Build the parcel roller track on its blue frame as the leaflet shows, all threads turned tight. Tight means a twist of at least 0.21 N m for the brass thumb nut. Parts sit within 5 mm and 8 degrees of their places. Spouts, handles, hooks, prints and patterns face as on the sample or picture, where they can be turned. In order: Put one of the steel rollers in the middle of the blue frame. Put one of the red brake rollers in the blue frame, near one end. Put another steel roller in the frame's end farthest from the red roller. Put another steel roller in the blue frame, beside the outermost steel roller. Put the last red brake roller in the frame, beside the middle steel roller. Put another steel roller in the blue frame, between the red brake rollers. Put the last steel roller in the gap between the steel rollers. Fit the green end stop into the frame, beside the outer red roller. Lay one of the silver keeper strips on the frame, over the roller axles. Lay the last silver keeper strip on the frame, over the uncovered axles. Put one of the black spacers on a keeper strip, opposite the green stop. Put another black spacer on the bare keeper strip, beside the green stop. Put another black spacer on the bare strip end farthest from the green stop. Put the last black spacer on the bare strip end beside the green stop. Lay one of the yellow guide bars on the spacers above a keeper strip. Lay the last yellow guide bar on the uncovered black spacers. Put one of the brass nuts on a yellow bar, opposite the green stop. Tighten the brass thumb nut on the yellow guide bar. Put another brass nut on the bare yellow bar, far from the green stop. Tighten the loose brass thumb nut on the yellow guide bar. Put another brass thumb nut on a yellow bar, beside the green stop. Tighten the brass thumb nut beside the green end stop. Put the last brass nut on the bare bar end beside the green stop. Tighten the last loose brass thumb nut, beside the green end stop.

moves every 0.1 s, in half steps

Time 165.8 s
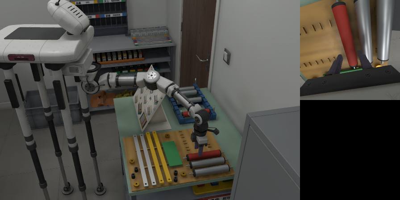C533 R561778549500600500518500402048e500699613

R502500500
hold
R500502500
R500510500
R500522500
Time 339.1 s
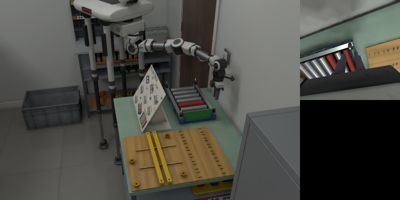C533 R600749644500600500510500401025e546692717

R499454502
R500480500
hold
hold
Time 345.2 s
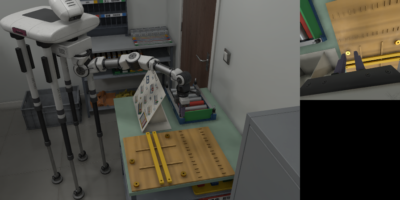C533 R539745590500600501516501401025e474688653

R429506429500560500500e494486494
R425508428500564500500e493488487
R425514428500564500500e492494480
R425522428500564500500e494502473
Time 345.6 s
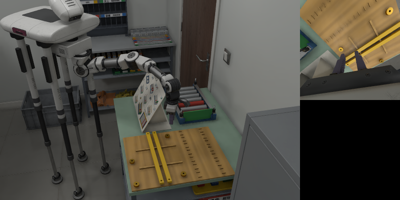C533 R524747575500600501471501404030e473686651

R429530429500562500500e494510470
R429536429500564500500e492516466
R435546435499564501500e492524466
R439558439499564501500e492530466
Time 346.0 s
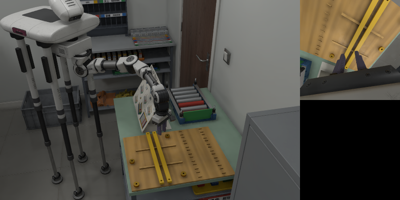C533 R510756561500600501432501427030e471689644

R447572448500562500500
R454580455500562500500
R467588468500562500500
R478588480500558500500e495544483
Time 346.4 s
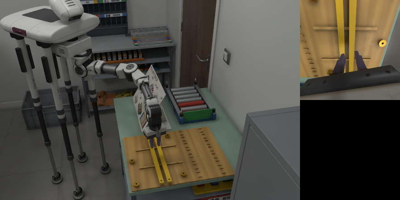C533 R501773553500600501407501464030e470699637

R487572490500546500500
R493548493500530500500
R497522497499514499500
R500508500
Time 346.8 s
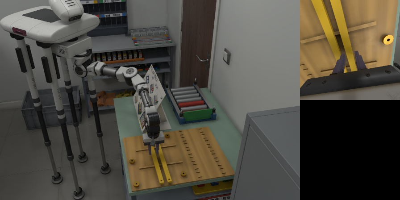C533 R499782552501600501402501482030e469704635

hold
hold
R500512500
R500524500499500501500
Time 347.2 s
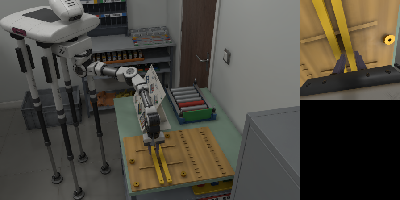C533 R500783552501600501402501482030e470705636

R500530500
R500526500
R500514500
hold
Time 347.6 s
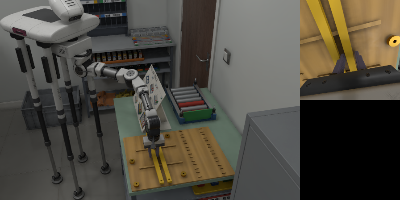C533 R500787552500600500402500482030e470708635

hold
R500500500500500500483
hold
hold
hold
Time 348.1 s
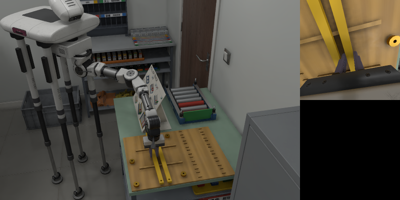C533 R500787552500600500402500482021e470708635

hold
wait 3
R501488499
R501470499
R500440500e501462504
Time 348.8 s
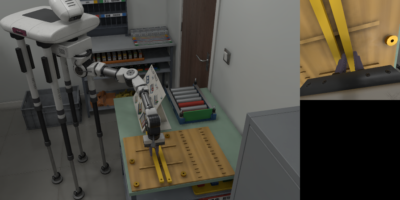C533 R500785552500600500402500482021e470707636

R500416500
R500398500
R500392500
R500390500e493442501
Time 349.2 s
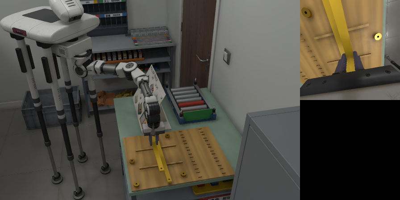C533 R500763552500600500402500482021e470697637

R500390500
R500388500
R500390500
R500390500e481452485
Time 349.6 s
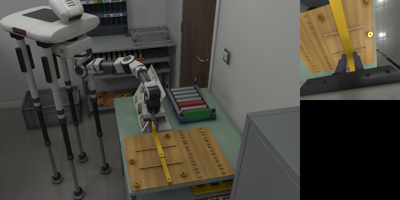C533 R500742552500600500402500482021e467686637

R499392499e475450482
R500392500e474456478
R500400500e474464473
R500422500e475472474
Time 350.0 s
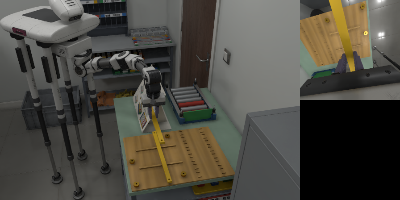C533 R500720552500600500402500482021e462677633

R500448500
R500476500
R500492500
hold
hold
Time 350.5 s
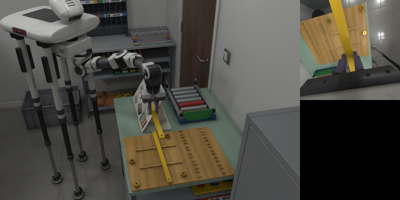C533 R500713552500600500402500482021e460675631

hold
B499501500
B497504503
B493511507
B487519512
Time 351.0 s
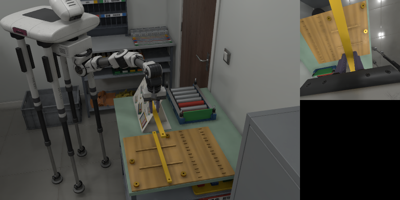C533 R502714557500600500402500481021e460675634

B481526517
B477532521
B474536524
R500498500 B472539525
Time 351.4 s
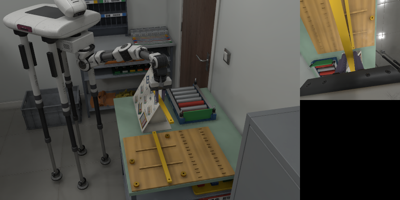C533 R511714584500600500403500475021e464675656

B471540526
B472539526
B474537524
B477533521
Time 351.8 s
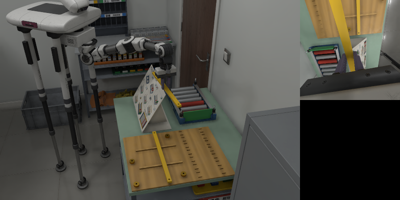C533 R519713616500600500405500468021e467675685

B481527518
B486520514
B491512508
B497506503
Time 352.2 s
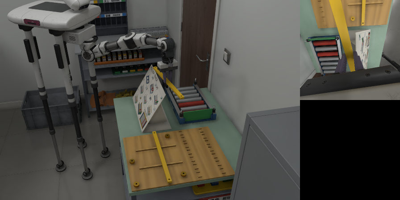C533 R522713632500600500407500464021e468675702

B502505502
B508510503
B513519505
B518527507
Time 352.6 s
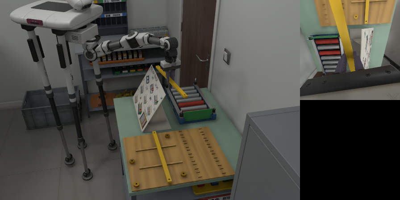C533 R528713636501600500407501464021e472675705

B522533509
B525537510
B527540510
B528542511
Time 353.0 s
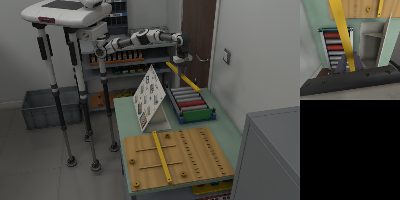C533 R548713652500600500408500461021e489675719

B528542511
B527540511
B525536509
B522532508
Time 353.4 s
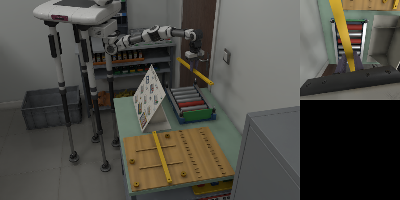C533 R567714669500600500409500458021e507675734

B518526507
B513519506
B507511503
B503504501
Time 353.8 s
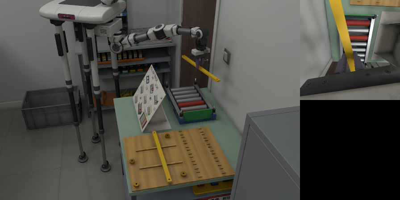C533 R576714677500600500410500457021e516675742

hold
hold
hold
hold
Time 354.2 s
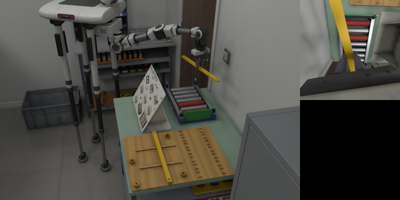C533 R576713676500600500410500457021e516675742

hold
hold
R513504511500502500500
R528512526500506500500
R544532542500510500500
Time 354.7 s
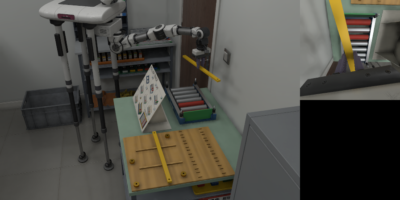C533 R578715679500600500409500459021e517676743

R553556551500512500500
R548582547500514500500
R538598536500514500500e522542531
R526608522500514500500e516542530
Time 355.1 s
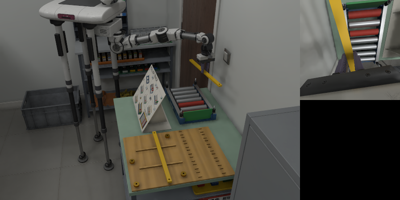C533 R588730688500600500405500468021e521684748

R518612515500514500500
R510612510500514500500
R506608506500514500500
R504584503499512498500
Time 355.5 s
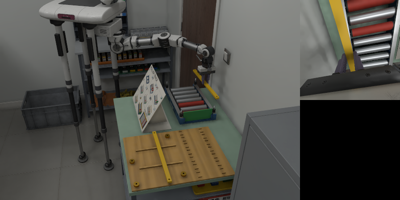C533 R591753690500600500402500478021e524694752

R501558502499508498500e505520509
R501526502
R500508500
hold
hold
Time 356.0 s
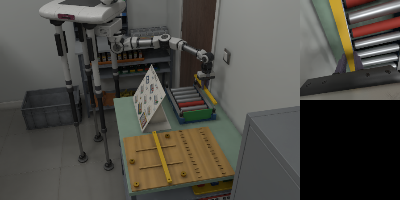C533 R591761690500600500402500481021e525697753

R500502500
R498508501
R500514500
R500516500
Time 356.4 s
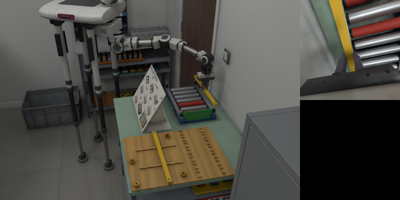C533 R591763691500600500402500481021e525698753

R500516500
R500514500
R500512500
R500508500
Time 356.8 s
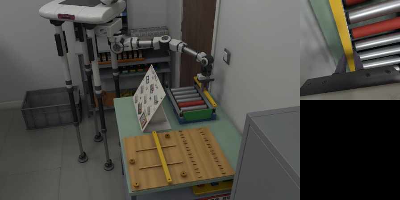C533 R591766690500600500402500481021e525700753

R500504500
hold
hold
R500502500
R500504500
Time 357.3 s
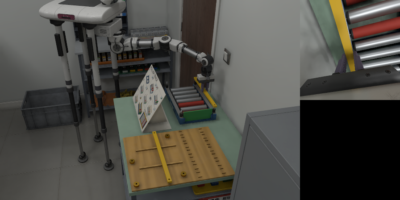C533 R591767690500600500402500481021e525700753

R500510500
R500512500
R500510500
R500506500
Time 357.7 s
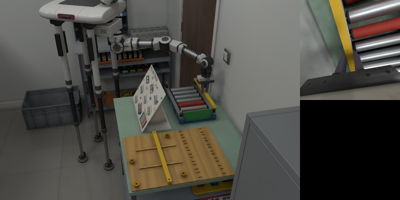C533 R591769690500600500402500481021e525701753

R499504498
R500502496
R502500499
R501500502
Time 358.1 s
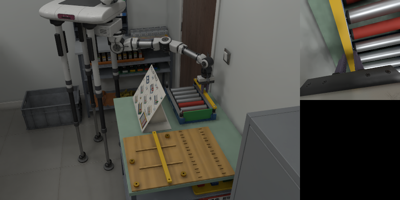C533 R591769690500600500402500481021e525702753

R500500504
R496500505
R496500500
R496500497
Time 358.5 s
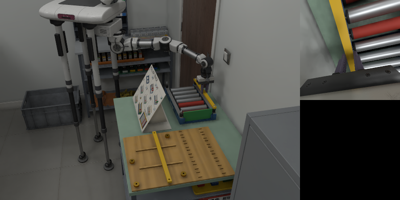C533 R591770691501600500402501481021e525702754

R499504498
R499508498
R500512500
R500510500
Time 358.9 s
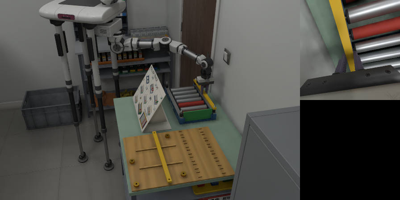C533 R591771691500600500402500481021e525703754

R500506500
hold
hold
R500500500500500500510
R500500500500500500506
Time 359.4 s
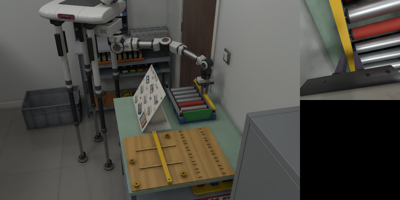C533 R591772691500600500402500481021e525703753

hold
hold
hold
hold
R500486500
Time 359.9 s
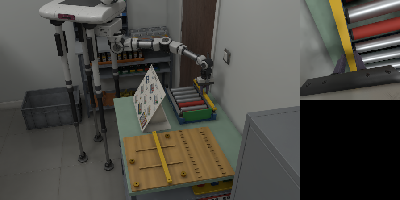C533 R591772691500600500402500481027e525703753

R502466499
R502434499e496464497
R500410500e495452496
R500394500e492446493
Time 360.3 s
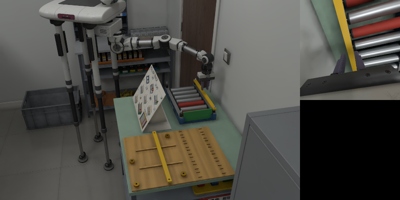C533 R591763690500600500402500481027e525697753

R500390500e490448485
R499388498
R500394500
R500418500
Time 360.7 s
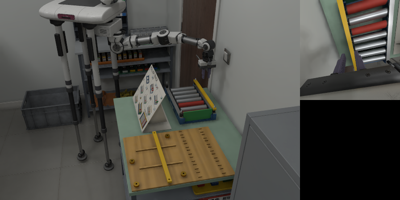C533 R591737690501600500402501481027e522687750

R500446500
R501474502
hold
R500500500
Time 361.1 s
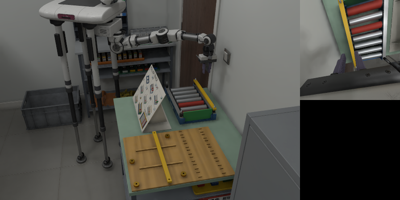C533 R591730690500600500402500481027e521684747

hold
B500499500
B497496499
B493491498
B488484496
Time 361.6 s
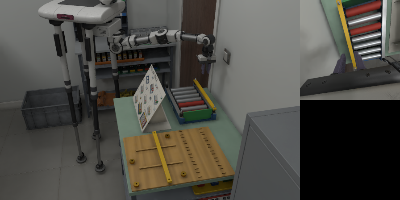C533 R588730688500600500402500482027e519685745

B483477494
B479471493
B475466492
B473462491
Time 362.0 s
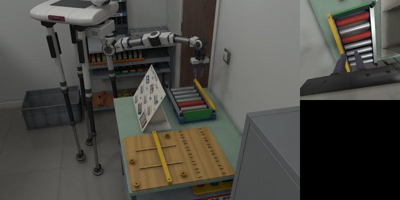C533 R576730677500600500401500483027e507685735

B470459490
B469458490
B469458490
B470459490
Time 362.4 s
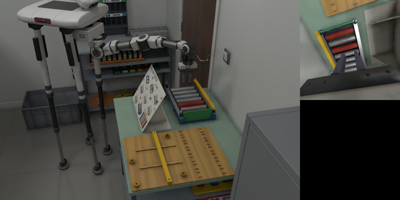C533 R552730657500600500401500487027e488685719

B472461490
B474464491
B477469492
B480474494
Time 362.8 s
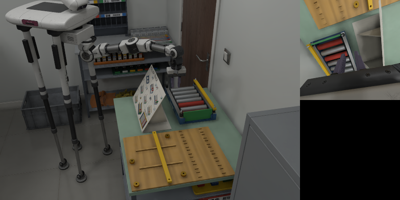C533 R534730643501600500401501489027e470685706

B485480495
B490486497
B495493498
B500496500
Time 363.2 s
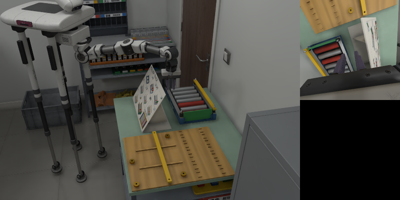C533 R527730638501600500401501490027e463684701

B505495501
B509489502
B512482503
B516476504
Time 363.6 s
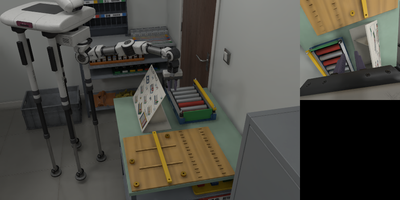C533 R529730635500600500401500489027e464684697

B519472505
B523468505
B525465506
B528461507
